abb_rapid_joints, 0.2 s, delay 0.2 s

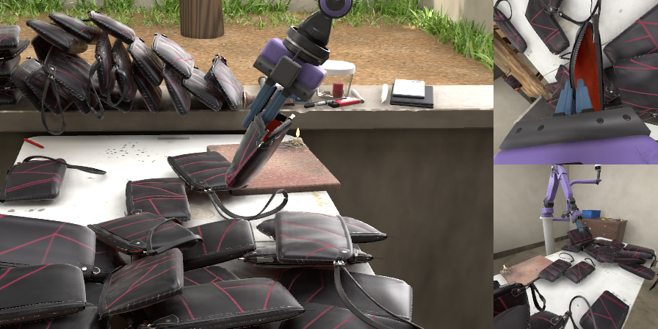R joints -25 -16 33 117 12 -1 -84, 460 350 202, 39 33 -86, -82 -30 -48, 9. Camera -240 1284 551, 57 -75 -34, -79 -62 3
MoveAbsJ [-25.1,-15.9,33.4,117.0,11.7,-1.0,-83.5], vmax, fine, tool0;
g_MoveTo 9.1;

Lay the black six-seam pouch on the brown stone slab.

MoveAbsJ [-21.7,-7.8,31.8,120.7,4.7,-3.6,-90.3], vmax, fine, tool0;
g_MoveTo 0.0;
